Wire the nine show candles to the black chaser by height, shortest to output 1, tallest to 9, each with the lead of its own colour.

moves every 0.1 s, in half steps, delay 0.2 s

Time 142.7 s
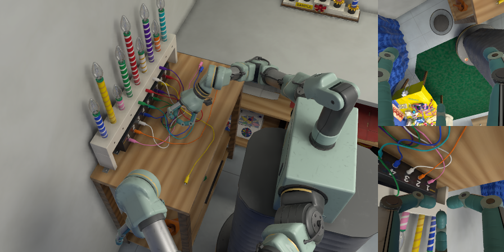C555 R480788460437575479498472404020t500482633i516509632m485509632e563779512 L470735333500600500528500596142t500582647i571459647m429459647e506695276

R536540409438550456500
R534544413442552454500
R531548418444552450500
R527552420449554446500
R524556428452554444500e480532461
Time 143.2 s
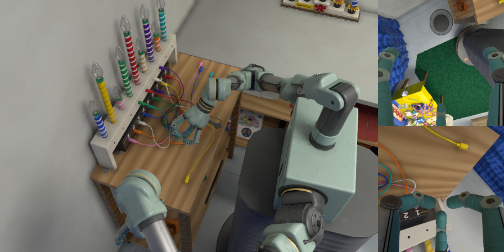C555 R487795441448578465458441431020t500482633i516509632m485509632e559784506 L470735333500600500528500596142t500582647i571459647m429459647e506695276

R520560435455556443500
R517564442461556442500
R513566454465556443500
R509566463470552446500
R506560475477542457500
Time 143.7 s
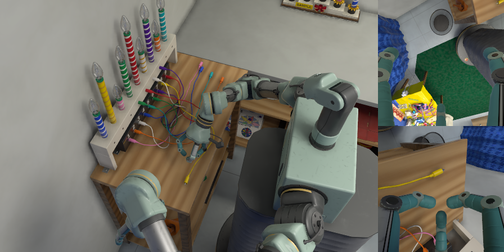C555 R492805427463582456419448473020t500482633i516509632m485509632e556790499 L470735333500600500528500596142t500582647i571459647m429459647e506695276

R503550483486530470500
R503534492492516483500
hold
hold
hold
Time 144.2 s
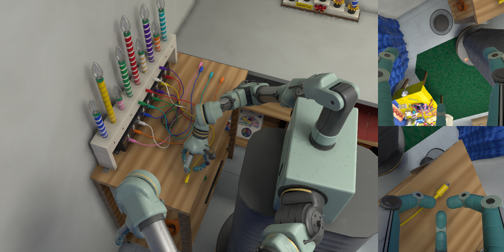C555 R493816422474584452404472503020t500482633i516509632m485509632e555794495 L470736333500600500528500596142t500582647i571459647m429459647e506695276

hold
R491518487502488501500e489512479
R482534477502478501500
R481548474502476501500
R487550480500482500500t500504500i497498500m503498500
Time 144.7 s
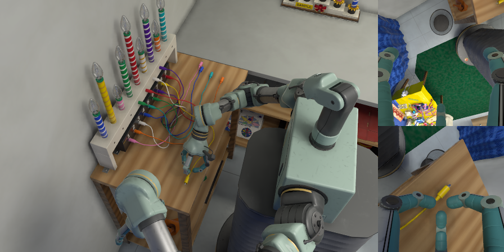C555 R493818421476584451404473501020t500482633i516509632m485509632e555795494 L470735333500600500528500596142t500582647i571459647m429459647e506695276

R495540490t500505500i496497500m504497500
R499526494t500505500
Rt500504500i496498500m504497500
Rt500499500i500500501m504498500
R500510500502500501500m504498500
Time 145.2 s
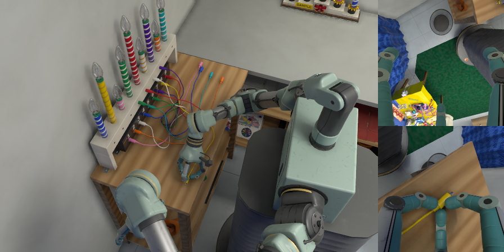C555 R491824417480584449404473492013t500486633i513508632m488507632e554799489 L470735333500600500528500596142t500582647i571459647m429459647e506695276

Rt500502498i498498499m502499498
Rt500505498i495498498m504498497
hold
Rm504498497
Ri497498499
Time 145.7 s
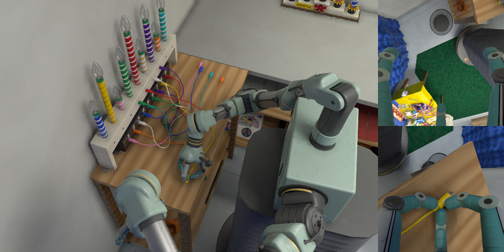C555 R491825417480584449404473492011t500486633i513508631m490506633e554799489 L470735333500600500528500596142t500582647i571459647m429459647e506695276

hold
R502502501i499499501m504497496
R502488501500502500500
R502466501499512502500
R501438503496530502500
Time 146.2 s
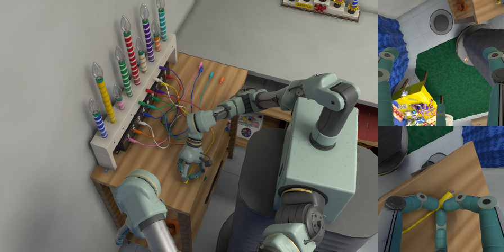C555 R490825417480584449404473492008t500488632i511506630m491506631e554799489 L470735333500600500528500596142t500582647i571459647m429459647e506695276

R497414508495546504500t500503498i497498499m505497498e483472520
R491396514492560505500e474464522
R479388522492570505500t500504498i496498498m506496497e463454521
R465388533492574505500t500505497i495497497m507496495e452444520
R451394545493576507500m506495495e447438516
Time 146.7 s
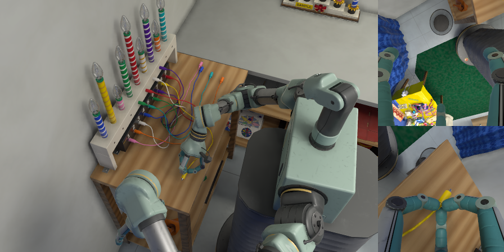C555 R489811419467582454406471516005t500489632i509505630m492506632e552795492 L470735333500600500528500596142t500582647i571459647m429459647e506695276

R438406553493576507500t500505497m507495495e446438511
R426418562495576508500e447442505
R415434567495576508500t500505497
R406452571496576510500t500505497i497499499
R401470570498576511500
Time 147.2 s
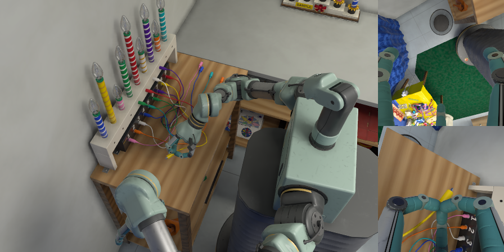C555 R477792428445579473426469560002t500490632i506503629m493506632e543784495 L470735333500600500528500596142t500582647i571459647m429459647e506695276

R400486569498576511500
R400502565500574512500t500506496i496498498m508493493
R404514558501574510500t500507496i495497497m509493493
R411524548501572510500t500508495i494497496m510492491e454514426
R422526538502562508500e461524419
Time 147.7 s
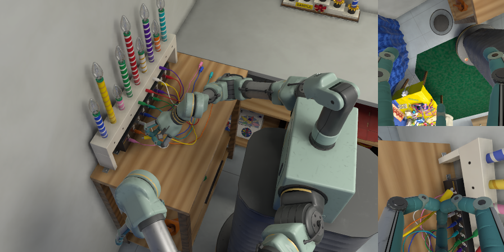C555 R457787442434575503466467588001t500490632i506503629m493506632e534778490 L470736333500600500528500596142t500582647i571459647m429459647e506695276

R436526531503544507500e473530426
R453522522502526504500i494497496m511492491e486524444
Re492516467
Rt500507496i495498498m509493493
R498504503t500506496i497499498m508494494
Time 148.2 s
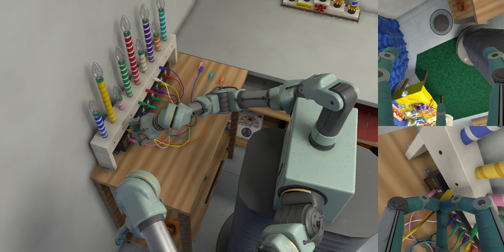C555 R443791450436572526499465594001t500491632i506503629m493506633e527782477 L470736333500600500528500596142t500582647i571459647m429459647e506695276

hold
Rt500506496i496498498m508493494
hold
R502500501500504500500
R497502501498510496500e491508466
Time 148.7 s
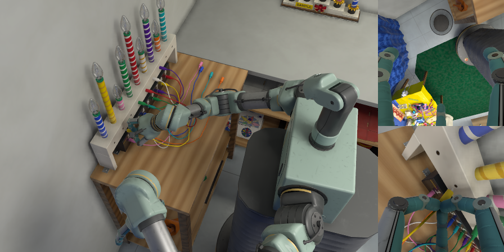C555 R442792450436572527500465594001t500491633i506503630m493506633e527783475 L470736333500600500528500596142t500582647i571459647m429459647e506695276

R493502503497518493500e484514443
R491504504496522491500e481518424
R490504505496520491500e481514429
R487504506497514493500e485506448
R485502509e489498469
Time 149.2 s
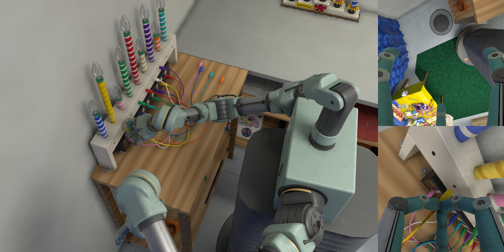C555 R441792451441574531507466594001t500491633i506503630m493506633e525785469 L470736333500600500528500596142t500582647i571459647m429459647e506695276

R480502513500504500500e489492484
R478500517e490488494
R475500517t500507495m509493492e489482503
R477498518t500508495i495497497m510493492
Rt500509495i494497496m511492491
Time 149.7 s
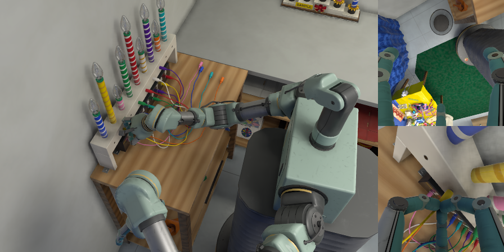C555 R438792452444576533510467594001t500490633i506503630m493506633e523786461 L470735333500600500528500596142t500582647i571459647m429459647e506695276

Rt500509495i494497496m512492490
R486500515
hold
hold
hold
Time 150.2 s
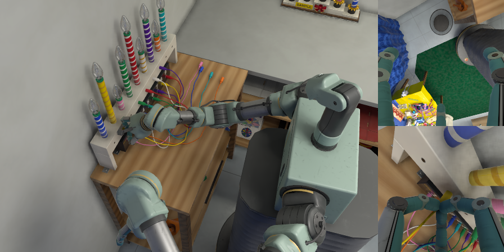C555 R437792453444576533510467594001t500490632i505503629m491506634e523784462 L470735333500600500528500596142t500582647i571459647m429459647e506695276

R497500508t500508496i496497497m512492491
R503500502499500502500t500503498i501500500m506496494
R506500499t500496500i508504503m498501498
R511496497500498500500t500493501i510506504m494503499
R523488498504496498500t500492501i511507504m493503500
R535478501511490493500t500495501
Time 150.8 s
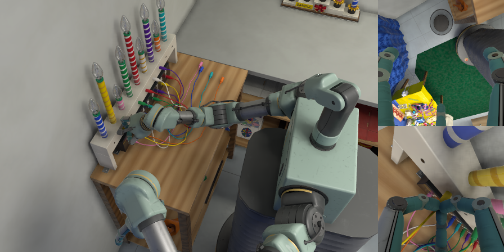C555 R437792453443576533510467594003t500489632i506503629m491506633e523785461 L469736333500600500528500596142t500582647i571459647m429459647e506695276

R546474510526480481500i503502501m498501500
R551474525541468469500e495496497
R555478540549460460500e497498501
R559480553552456455500e503508488
R558482562547456456500e507526455
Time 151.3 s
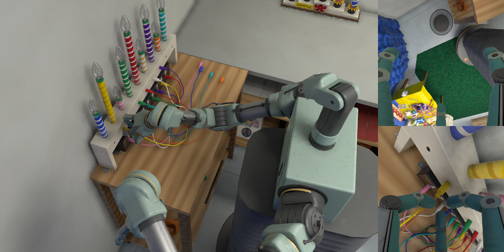C555 R442789454446576536499457590020t500482633i516509633m485509633e523786460 L470736333500600500528500596142t500582647i571459647m429459647e506695276

R557488564541460457500e511534426
R556494568538462458500e510534417
R564500583540460452500e511528426
R573504598539458446500e511522448
R578506613537454441500e512516474
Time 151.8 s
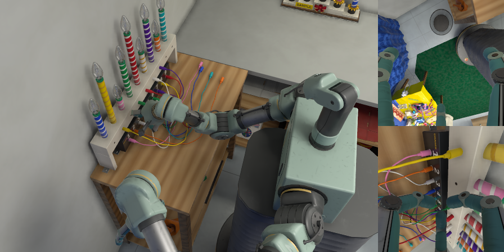C555 R453785465456578545461438568020t500482633i516509633m485509633e525791452 L470736333500600500528500596142t500582647i571459647m429459647e506695276

R583510620537452438500e512512500
R583514628533450436500e512510522
R582518632529448435500e514510542
R582520637525448433500e518508558
R582524637521448433500e522508570
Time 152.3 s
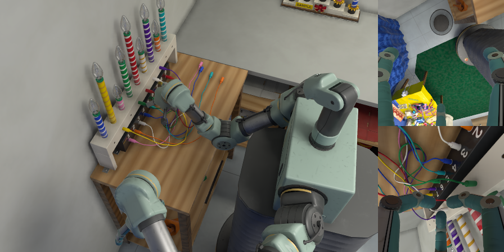C555 R467786486471579553422448535020t500482633i516509633m485509633e528795446 L470735333500600500528500596142t500582647i571459647m429459647e506695276

R581528638517446432500e525506577
R579532637512446432500e530506583
R576538635509446433500e534504585
R572540630508446432500e537502587
R568544625502444433500e540498587
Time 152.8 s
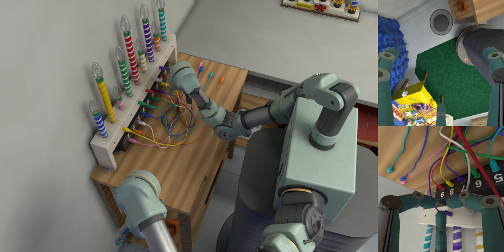C555 R483791512487581557401485498020t500482633i516509633m485509633e532797459 L470736333500600500528500596142t500582647i571459647m429459647e506695276

R565548619498444432500e540496582
R560552611495444433500e542492580
R554558602491444435500
R548560592487442435500
R542564580483442437500
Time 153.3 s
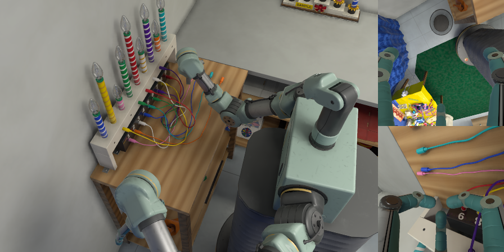C555 R496799536503583556412529463020t500482633i516509633m485509633e540797475 L470735333500600500528500596142t500582647i571459647m429459647e506695276

R534566566481444441500
R527566550479448447500
R519558533483460459500
R512546519488472474500
R506530509
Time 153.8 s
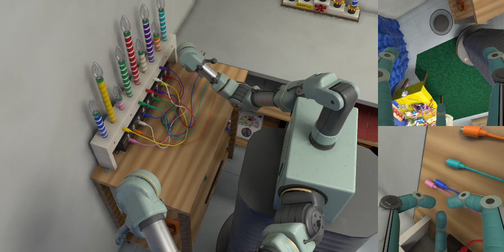C555 R504811551518584552450553431020t500482633i516509633m485509633e549793491 L470735333500600500528500596142t500582647i571459647m429459647e506695276

hold
hold
R503502499500500500500
hold
hold
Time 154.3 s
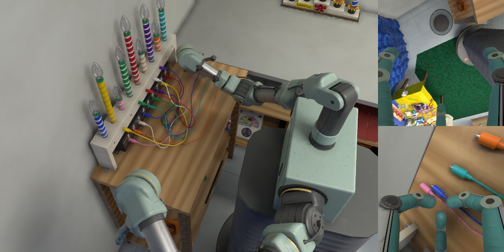C555 R505817554522584550465554423020t500482633i516509633m485509633e552792495 L470735333500600500528500596142t500582647i571459647m429459647e506695276

hold
hold
hold
R499500497
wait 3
R515516514
R525532528
R527544531499500497500
